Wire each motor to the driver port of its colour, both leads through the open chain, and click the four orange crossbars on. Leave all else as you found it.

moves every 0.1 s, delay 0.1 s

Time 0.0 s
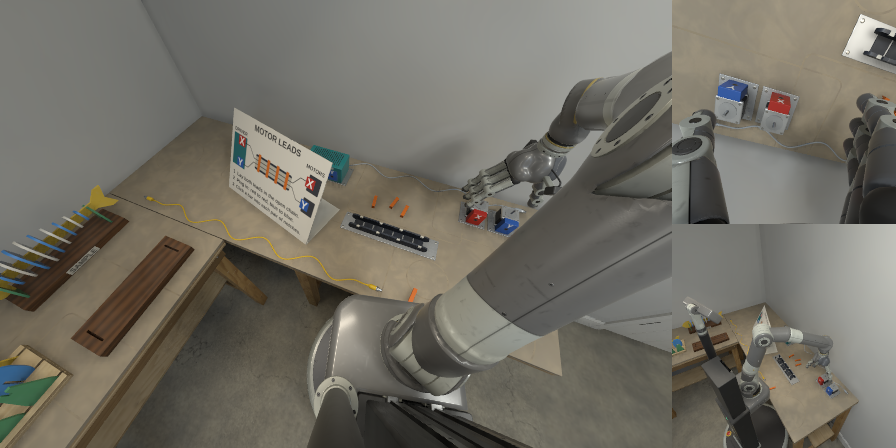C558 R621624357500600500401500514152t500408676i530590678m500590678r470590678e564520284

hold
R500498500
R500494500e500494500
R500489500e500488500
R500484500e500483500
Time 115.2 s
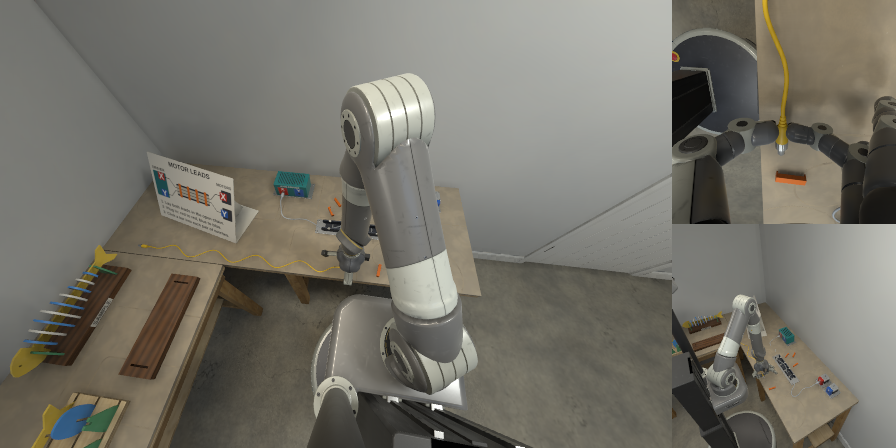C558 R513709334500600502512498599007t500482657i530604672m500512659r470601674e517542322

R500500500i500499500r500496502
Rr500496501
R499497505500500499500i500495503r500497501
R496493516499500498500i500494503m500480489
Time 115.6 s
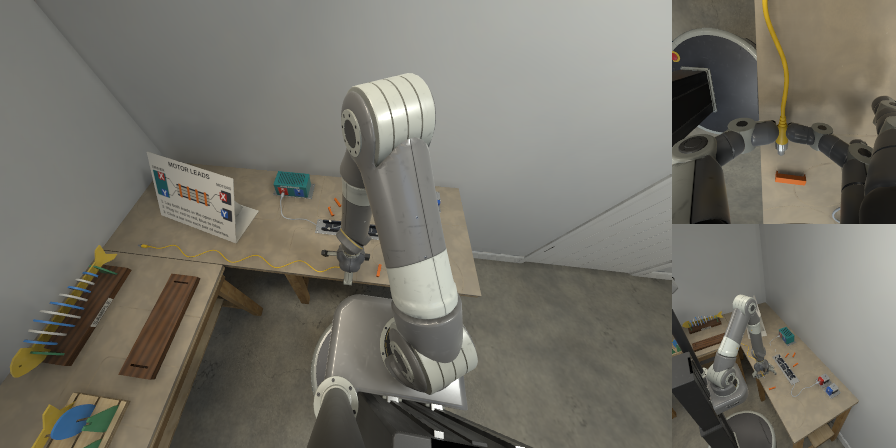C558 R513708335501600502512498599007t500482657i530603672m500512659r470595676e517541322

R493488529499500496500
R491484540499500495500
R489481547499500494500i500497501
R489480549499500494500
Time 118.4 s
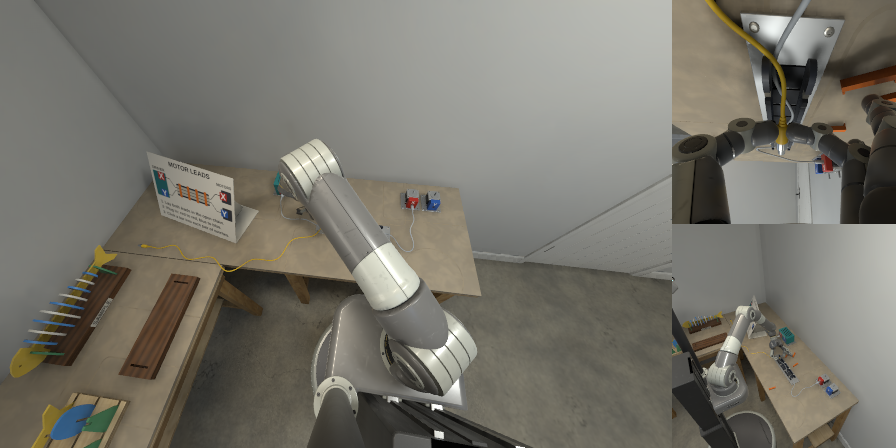C558 R505706386557582494511500599007t500482657i530595676m500512659r470594676e491573332

R546499494e520485505
R548499494
R548500494t500514491m500481490
R548499494
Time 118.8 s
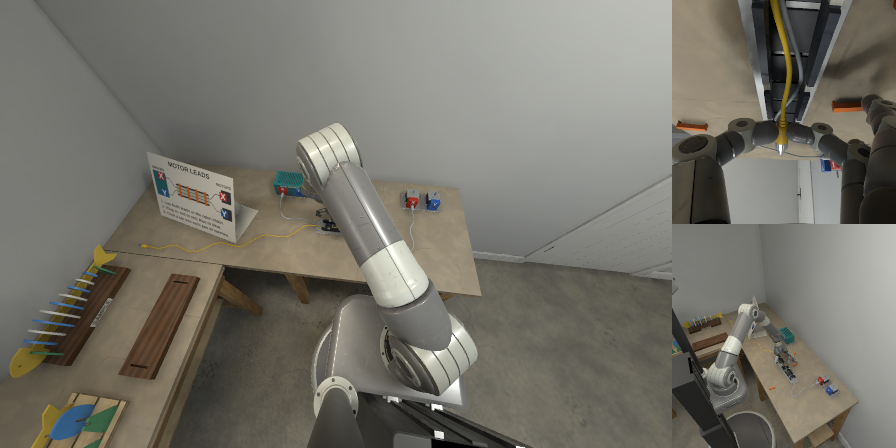C558 R526705383557582494512500599007t500482657i530595676m500512659r470594676e499566334

R547500494
R548500494
R548500493
R548499493500500501500
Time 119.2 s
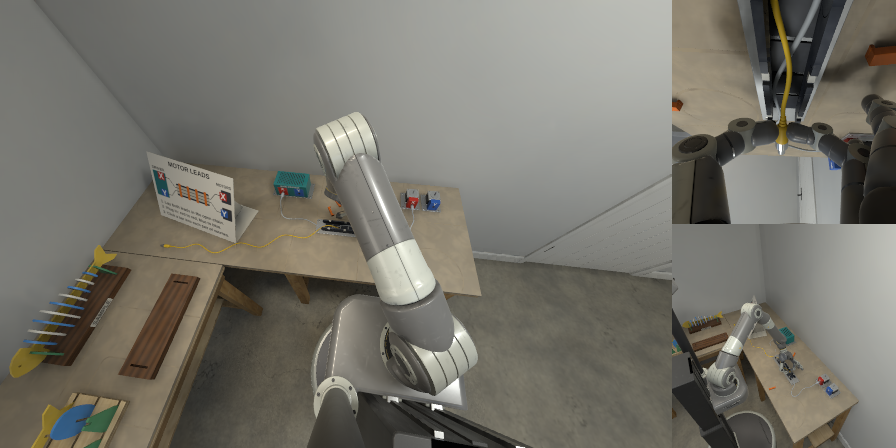C558 R547705380557582494512500599007t500482657i530595676m500512659r470594676e507563336

R548498492501498504500
R549497490502494509500
R547496488502492513500
R541496488502491514500e546476495
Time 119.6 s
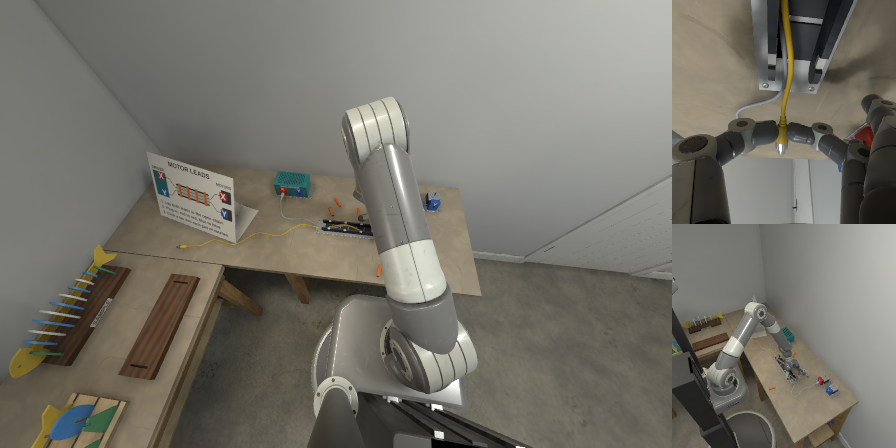C558 R568705376546589499504499600007t500482657i530595676m500512659r470594676e523554336

R535497490502491514500e545480494
R530498492501491513500e549484494
R527499494501490511500e550489493
R523500496500490509500e550492492
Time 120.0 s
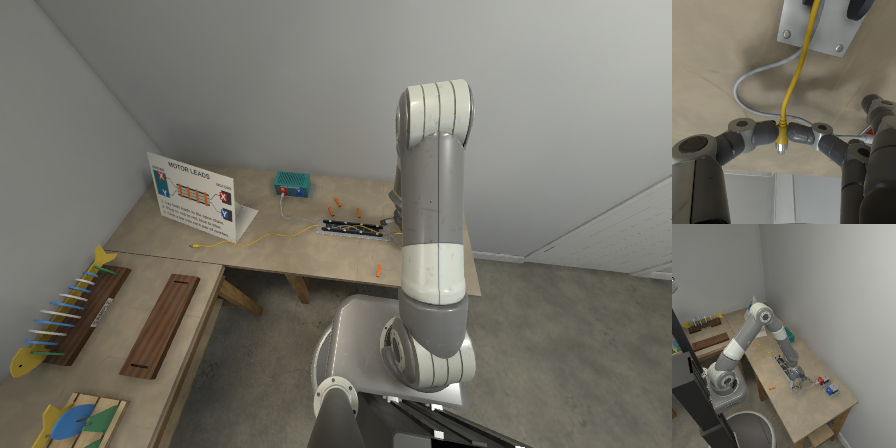C558 R581704373528596506489497599007t500482657i530595676m500512659r470594676e543548333

R521500497500490508500e553494490
R520501498500490508500e554496488
R520501498499489508500e555499486
R520501499499488508500e555502483
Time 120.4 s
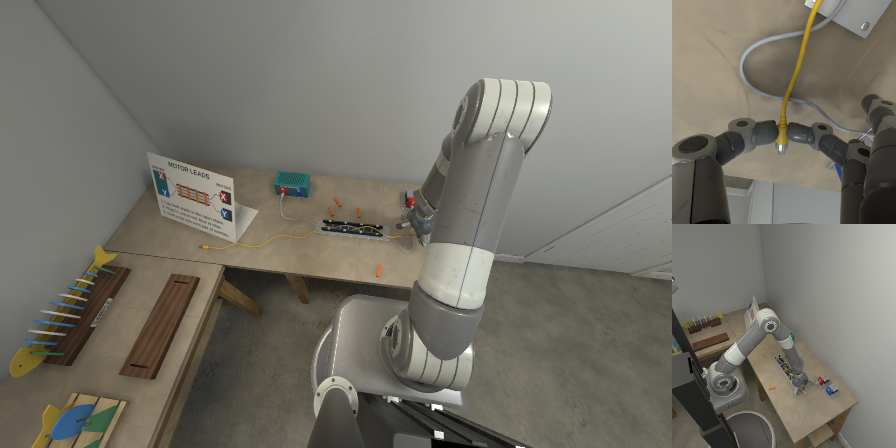C558 R590705372516598509474496596007t500482657i530595676m500512660r470594676e565546329

R521501499499488508500e554504481
R525502498499487508500e554508479
R530502499499485508500e553511477
R534502498499484507500e551514476
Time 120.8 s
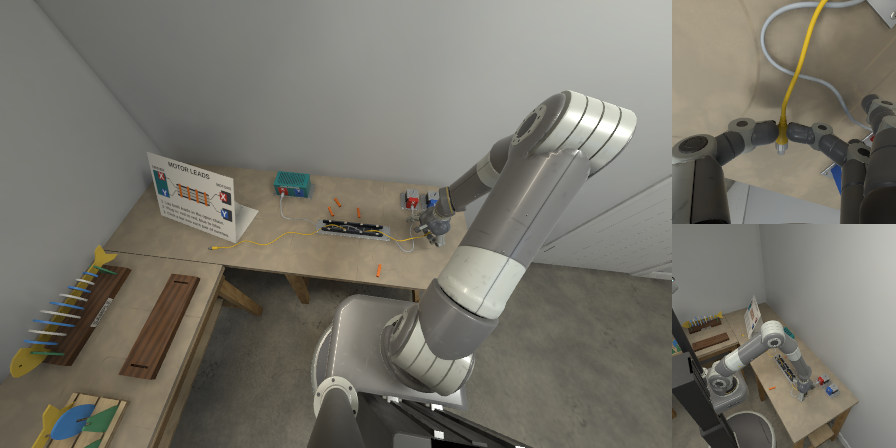C558 R601705371503600509455493589007t500482657i530595676m500512660r470594676e588549320

R541502497500483505500e550516473
R547504495501482504500e548520472
R549504495501482504500
R548504496501482503500
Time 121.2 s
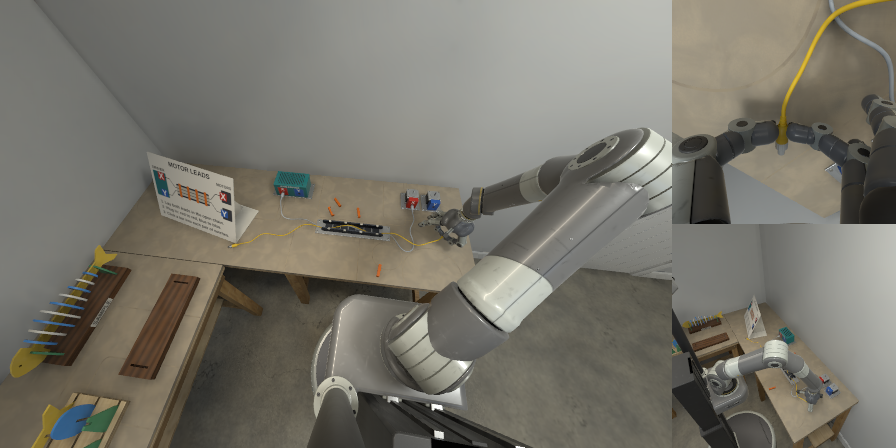C558 R620707370494599509433490573007t500482657i530595676m500512660r470594676e608557309

R548504496501482503500
R540503500501482503500
R519500510502481504500
R495499520503481505500
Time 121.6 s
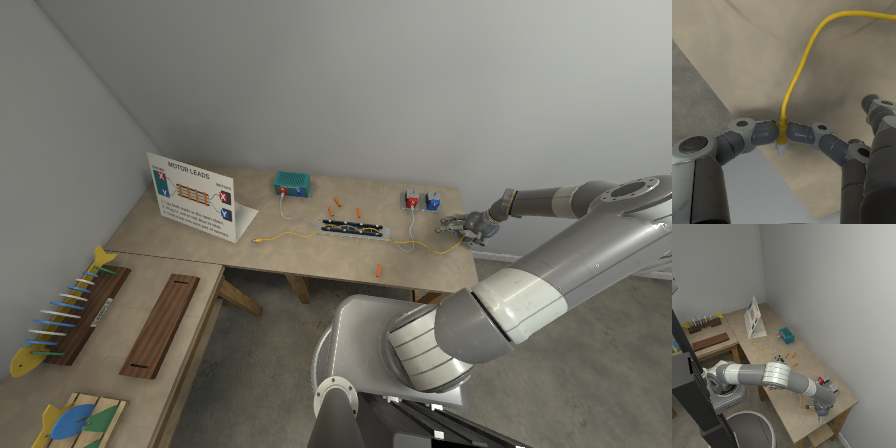C558 R636708371486599508415484551007t500482657i530595676m500512660r470594676e620568301

R476499527504482506500
R466500530503483507500
R464501530503484507500
R466504530502486507500
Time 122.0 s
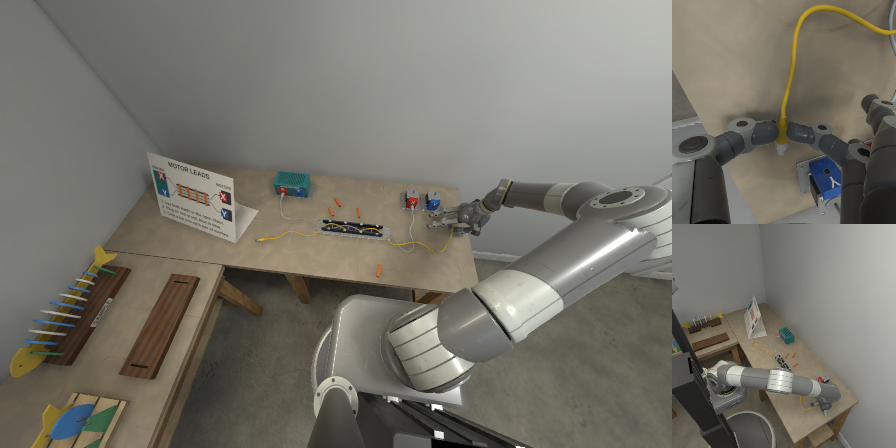C558 R623707383474596507407473526007t500482657i530595676m500512660r470594676e622576305

R471507530502487506500
R478508530502490505500
R490506528501495503500
R498503522
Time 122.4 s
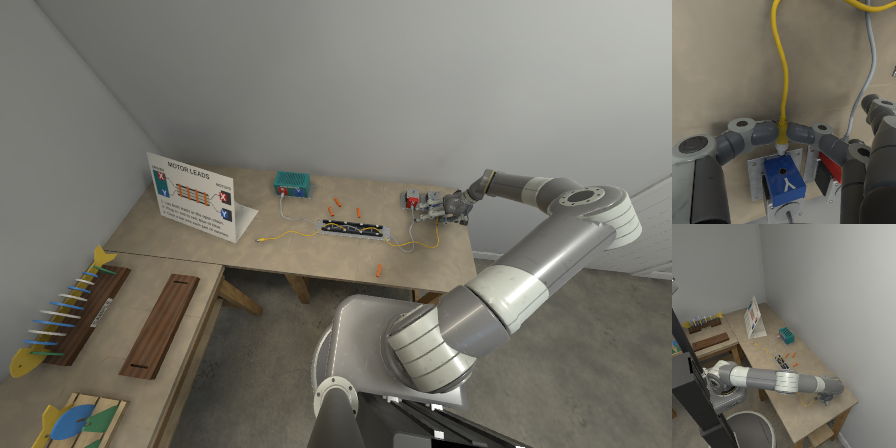C558 R613710396466594504407466511007t500482657i530595676m500512660r470594676e621587315

R500501511500500500500
hold
hold
Rt500514490i500505498m500481490r500505498
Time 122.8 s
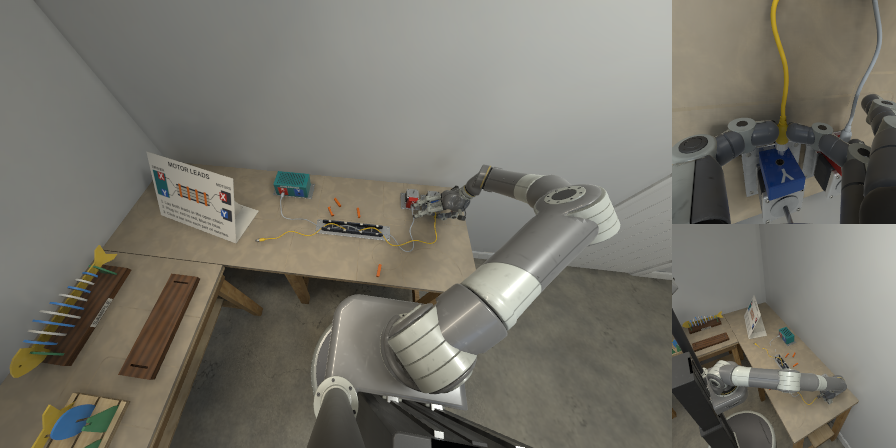C558 R613711399466594504407466511007t500482657i530595676m500512660r470594676e620588317

Ri500513493r500513493
Ri500513493r500513493
Ri500513492r500513492
Ri500513492r500513492
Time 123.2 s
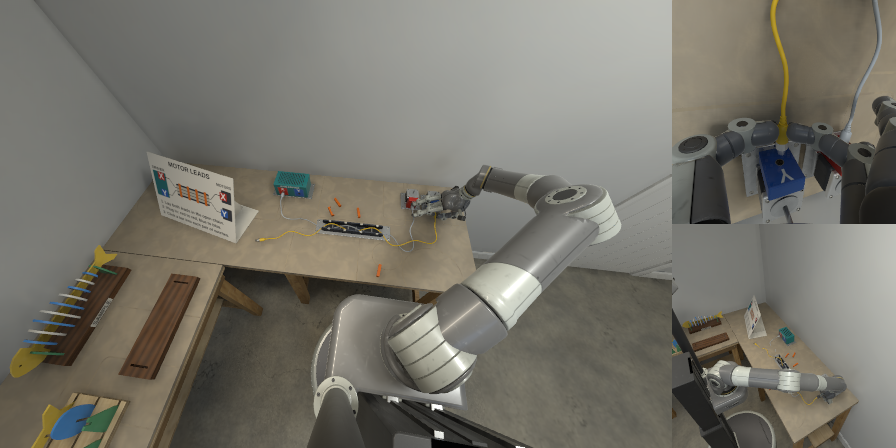C558 R613711399466594504407466511007t500482657i530607670m500512660r470607669e620588317

Ri500513491r500513491
Ri500512491r500511492
Ri500510492r500509492
Rr500507494
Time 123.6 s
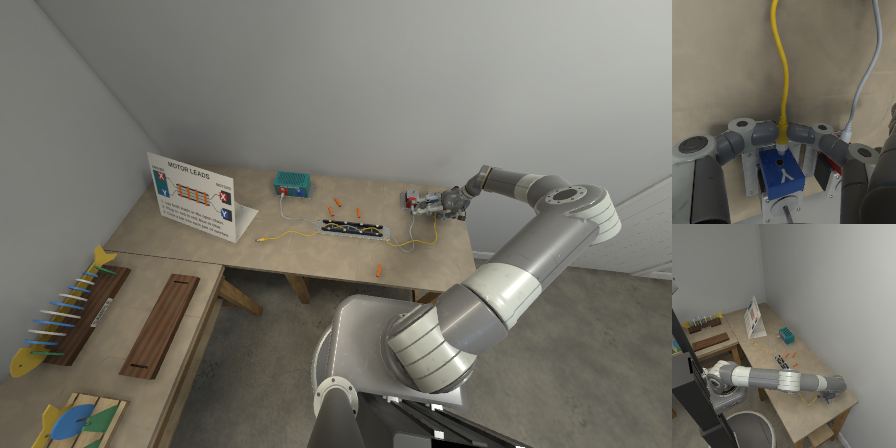C558 R613711399466594504407466511007t500482657i530622659m500512660r470621660e620588317

hold
hold
R502499504
R503499507
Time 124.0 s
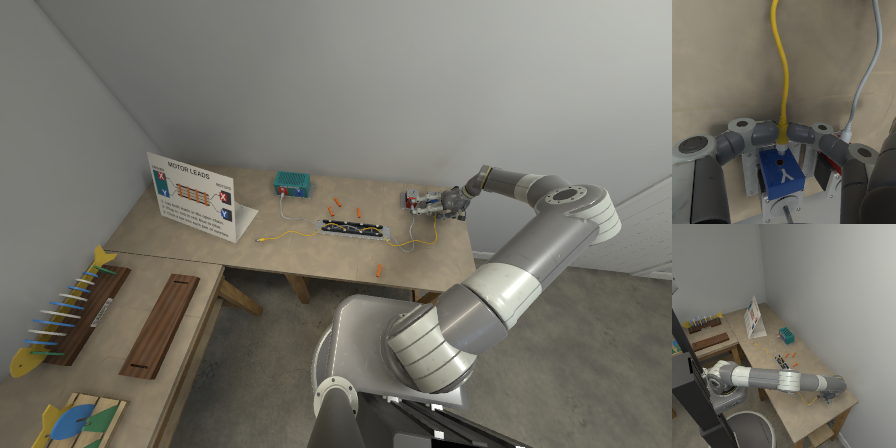C558 R614710399466594504407466511007t500482657i530624658m500512660r470625656e620589317

R501500507
R501500506
R501500504
R501501503
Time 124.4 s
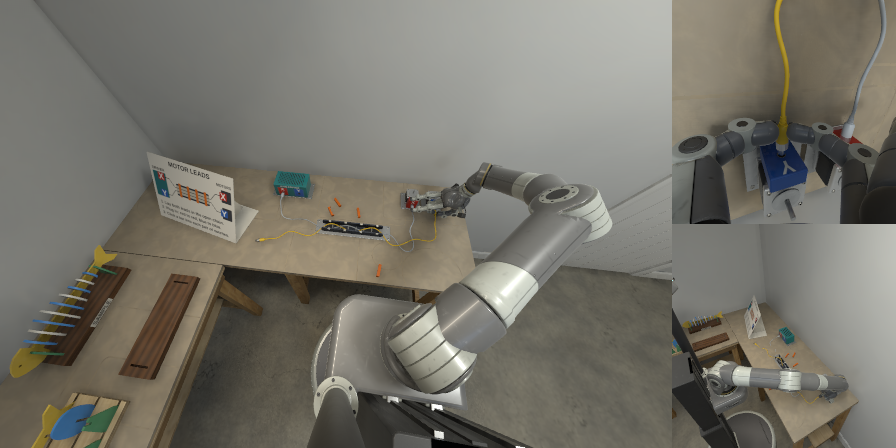C558 R614710402466594504407466511007t500482657i530624658m500512660r470625656e619590319

R500501503
hold
R499500502
R500501503
